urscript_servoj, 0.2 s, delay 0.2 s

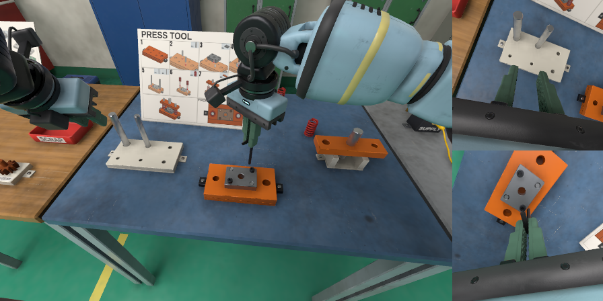R joints 126 10 -89 79 -82 94 -69, 532 -5 152, 0 0 -100, 67 75 0, 5. L joints 132 69 -87 128 74 -87 -113, 493 322 206, 54 8 -84, 15 -99 0, 28. Torso joints 401. Base. Head 7 46. Camera 197 9 457, 69 8 -72, 12 -99 0
servoj([2.2050, 0.1746, -1.5607, 1.3742, -1.4274, 1.6369, -1.2077]) # right
rq_move(242) # right
servoj([2.3036, 1.2119, -1.5222, 2.2388, 1.2864, -1.5144, -1.9677]) # left
rq_move(191) # left
set_torso([0.401])
set_base([0.000, 0.000, 0.0000])
set_head([0.1196, 0.7979])

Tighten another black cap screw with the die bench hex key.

servoj([2.2066, 0.1757, -1.5653, 1.3878, -1.4338, 1.6361, -1.2006]) # right
rq_move(255) # right
servoj([2.3039, 1.2125, -1.5221, 2.2396, 1.2865, -1.5146, -1.9675]) # left
set_base([0.000, 0.000, -0.0002])
set_head([0.1177, 0.7974])
